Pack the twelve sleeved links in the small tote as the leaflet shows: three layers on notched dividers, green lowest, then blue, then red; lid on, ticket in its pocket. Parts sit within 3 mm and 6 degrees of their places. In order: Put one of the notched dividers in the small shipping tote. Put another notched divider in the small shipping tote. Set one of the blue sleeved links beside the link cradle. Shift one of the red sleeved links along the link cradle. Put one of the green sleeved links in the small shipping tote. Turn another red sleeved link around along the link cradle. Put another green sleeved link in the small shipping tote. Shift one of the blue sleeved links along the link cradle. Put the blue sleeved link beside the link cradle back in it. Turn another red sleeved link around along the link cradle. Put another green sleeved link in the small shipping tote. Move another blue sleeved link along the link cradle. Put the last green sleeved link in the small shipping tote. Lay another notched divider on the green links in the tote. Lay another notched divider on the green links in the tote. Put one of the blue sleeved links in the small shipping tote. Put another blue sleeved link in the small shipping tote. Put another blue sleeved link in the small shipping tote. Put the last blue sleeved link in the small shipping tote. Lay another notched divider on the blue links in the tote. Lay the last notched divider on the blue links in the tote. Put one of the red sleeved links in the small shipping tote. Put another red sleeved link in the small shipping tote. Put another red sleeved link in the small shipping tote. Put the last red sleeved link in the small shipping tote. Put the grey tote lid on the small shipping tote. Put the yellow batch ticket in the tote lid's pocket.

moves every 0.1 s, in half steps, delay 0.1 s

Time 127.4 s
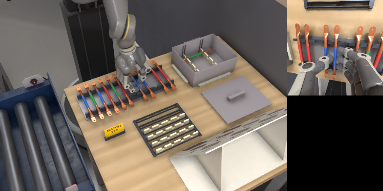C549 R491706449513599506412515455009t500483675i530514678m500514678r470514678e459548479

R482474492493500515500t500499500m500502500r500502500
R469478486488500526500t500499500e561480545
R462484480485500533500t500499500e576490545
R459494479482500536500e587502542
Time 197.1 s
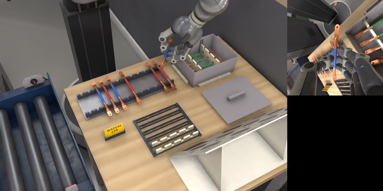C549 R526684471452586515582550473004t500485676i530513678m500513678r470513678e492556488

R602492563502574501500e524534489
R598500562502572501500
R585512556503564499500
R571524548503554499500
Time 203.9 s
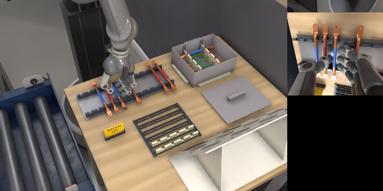C549 R472708440486599493588516544012t500481676i530517678m500517678r470517678e452550475

Rt500505500i500495500m500495500r500495500
hold
Ri500495500m500495500
Rt500499500i500494500m500498500r500495500
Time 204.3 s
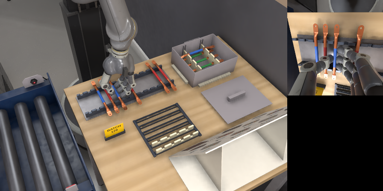C549 R472708440486599493588516544006t500484676i530514678m500514678r470514678e452550475

Rt500504498i500498499m500498499r500498499
Rt500510496i500496498m500495498r500496498
Rt500517493i500494497m500493497r500494497
Ri500493497m500493497
Ri500492497m500492497r500492497
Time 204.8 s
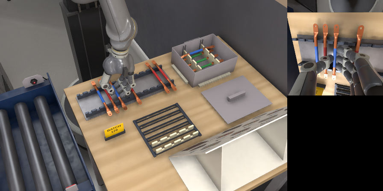C549 R472708440486599493588516544004t500485676i530512678m500512678r470513678e452550475

hold
hold
R500492500
R502482501
R509470505499506497500
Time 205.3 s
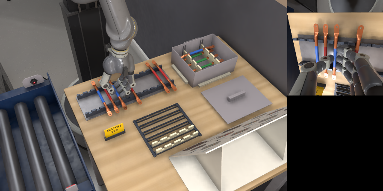C549 R472707440486599493588516544004t500485676i530512678m500512678r470512678e452550475

R523460514499512497500
R552452527500526500500
R580448540502540501500
R601452551502550501500
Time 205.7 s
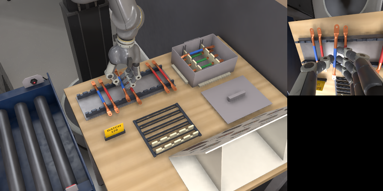C549 R480697444486599495594515530004t500485676i530512678m500512678r470512678e452544481

R610458556501556498500
R614464557501558498500
R614468557503558499500
R616474558501558498500e548504515
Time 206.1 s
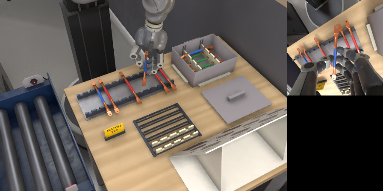C549 R505688456486599501598514488004t500485676i530512678m500512678r470512678e463541488

R616478559501558498500
R614482559501558498500
R616486559501560498500
R616490559501560498500
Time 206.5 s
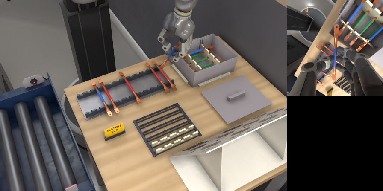C549 R530683470488599507583514446004t500485676i530512678m500512678r470512678e475542492

R614496557499558496500
R605508554499552496500
R588518547499544497500
R556524528499530497500
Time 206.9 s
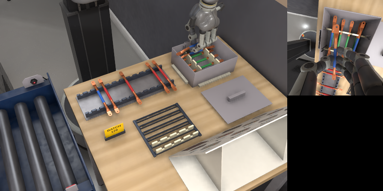C549 R555684482493599510554513417004t500485676i530512678m500512678r470512678e489547496

R527526513501516498500
R510516503
hold
hold
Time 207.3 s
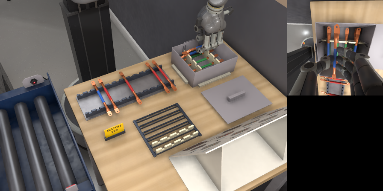C549 R561688485494599511544513411004t500485676i530512678m500512678r470512678e496552497

hold
hold
hold
R498514499
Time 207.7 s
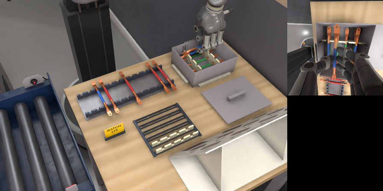C549 R561688485495599511545512411004t500485676i530512678m500512678r470512678e496551497

R496530499
R499548497
R500554500
R500544500
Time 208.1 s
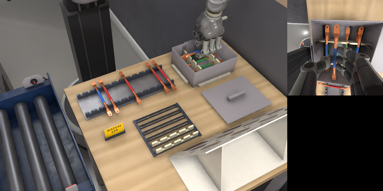C549 R561696485494599511545513411004t500485676i530512678m500512678r470512678e498555496

R498528499
R497520501
R499516502
hold
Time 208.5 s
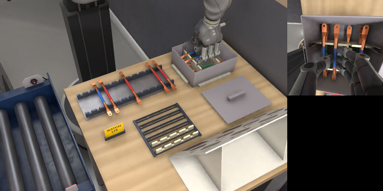C549 R560703485494599511545512411004t500485676i530512678m500512678r470512678e501559494

R500502500t500511495i500493497m500494498r500494498
Rt500504498i500498499m500498499r500498499
Rt500499500i500501500m500501500r500501500
Rt500498500i500502500m500502500r500502500
Rt500497500i500503500m500503500r500503500
hold
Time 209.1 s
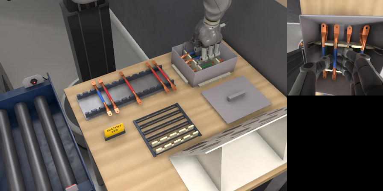C549 R560703485495599511545512411007t500483676i530514678m500514678r470514678e502560494

Ri500502500m500502500
Ri500502500
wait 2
R501490498
R501478496
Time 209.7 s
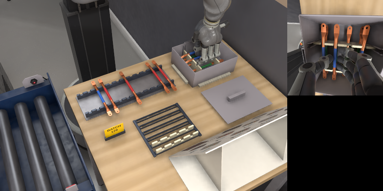C549 R560703485495599511545512411011t500481676i530517678m500516678r470516678e502560494

R499462496
R496448492500498500500e474472502
R480442483498490499500
R457442470496480499500
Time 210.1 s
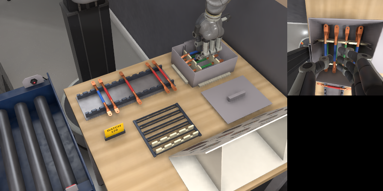C549 R560694483495599510546512412012t500481676i530517678m500516678r470516678e498555495

R429450459495468496500
R405462449495458496500
R390474442495454496500
R386484441494452494500
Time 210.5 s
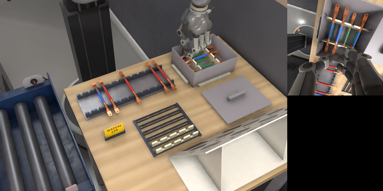C549 R542684473496600505568506427012t500481676i530517678m500516678r470516678e484544495

R385494445494450494500
R385500445495450494500
R387506446496452492500
R389510446498454493500
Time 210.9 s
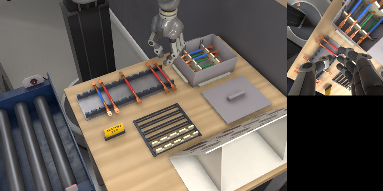C549 R517683461501600500591499458012t500481676i530517678m500516678r470516678e466537494

R392512449498456493500e412502474
R398514451498456493500
R398516451498456493500
R398520451500456492500
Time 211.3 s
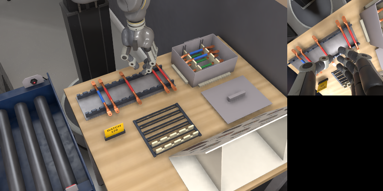C549 R494686450507600499599493492012t500481676i530517678m500516678r470516678e446537489

R394526450500456492500
R389532446500454492500
R395538448502456492500
R407544456502460494500
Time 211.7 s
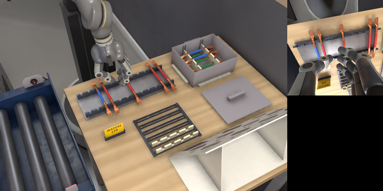C549 R470692438513599504596486526012t500481676i530517678m500516678r470516678e423544483

R431544468501470496500
R460538481501482498500
R482526490500492500500
R495512496
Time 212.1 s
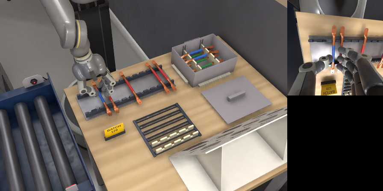C549 R457701432516598508588482544012t500481676i530517678m500516678r470516678e408556477

hold
R499498502498500499500
hold
hold
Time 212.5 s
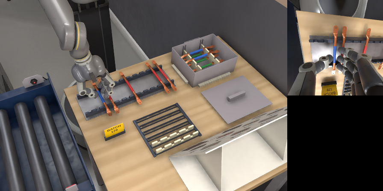C549 R456702432516598508588482544012t500481676i530517678m500516678r470516678e408557476

R502508501
R504516501
R504520501
R502520501
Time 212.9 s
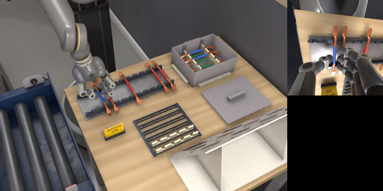C549 R457704432516598507588482544012t500481676i530517678m500516678r470516678e408558476

R501518503
R502516501
hold
hold
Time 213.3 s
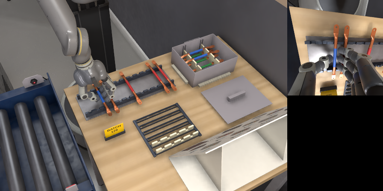C549 R457708432516598508588482544011t500481676i530516678m500516678r470516678e409560473

Ri500501500m500501500r500501500
Rt500505500i500495500m500495500r500495500
hold
Rt500505500
Rt500501500i500499500m500499500r500499500
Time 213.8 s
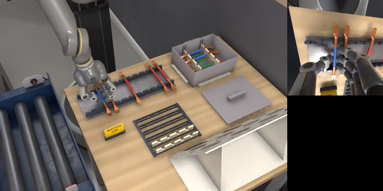C549 R457708432516598507588482544007t500483676i530513678m500513678r470513678e409561473

Rt500506498i500497499m500497499r500497499
R500502500t500512494i500495497m500494497r500494497
Rt500516492i500492496m500492496r500492496
Rt500515493
Ri500492497m500492497r500492497
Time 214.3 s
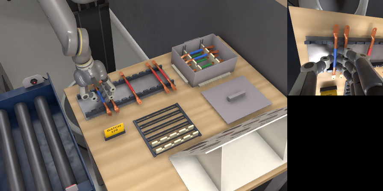C549 R457708432516598507588483544004t500485676i530512678m500512678r470512678e409561473

hold
hold
R499490502
R501480503
R511470506500504500500
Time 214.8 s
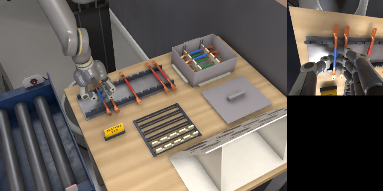C549 R457707432516598507588482544004t500486675i530512678m500512678r470512678e409560474

R526462510500510500500
R556454522500524500500
R587452536502536501500
R607456546501544503500
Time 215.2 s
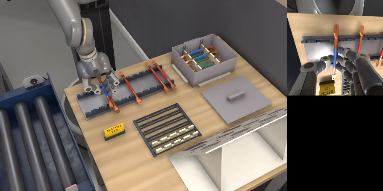C549 R464699435517598506592482535004t500486675i530512678m500512678r470512678e413553478

R615460549499548502500
R613466548500546500500
R609472547500546500500
R603478545502544501500e591474531
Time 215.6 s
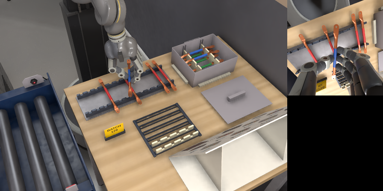C549 R488690445516599500599484502004t500486675i530512678m500512678r470512678e434541484

R600480542502542501500e583480530
R598482541500540500500e575486528
R598484541500540500500e564494522
R596486541500542500500e560500521
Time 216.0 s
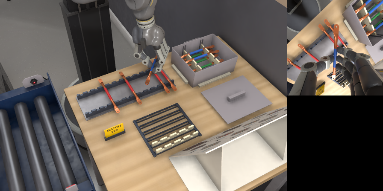C549 R511686455515599495594485470004t500486675i530512678m500512678r470512678e454536490

R596488541500542500500e569500526
R598490541500540500500
R600492542500540500500
R602496543500542500500
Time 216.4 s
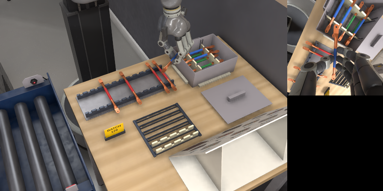C549 R533683464512599491580485442004t500486675i530512678m500512678r470512678e470537496

R604502543500544500500
R602510543500544500500
R592518540501538498500
R563522526501526498500
